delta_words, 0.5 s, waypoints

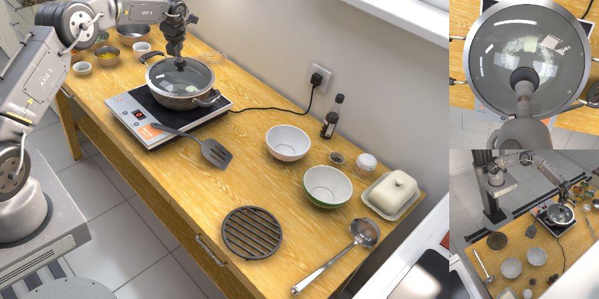R -96 677 1074, 11 97 22, 92 -2 -39, 40. Base. Camera 896, 6 71 70, 100 -8 0

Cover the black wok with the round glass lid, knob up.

R left 22 up 70 near 41 tipaway 13 tipright 7
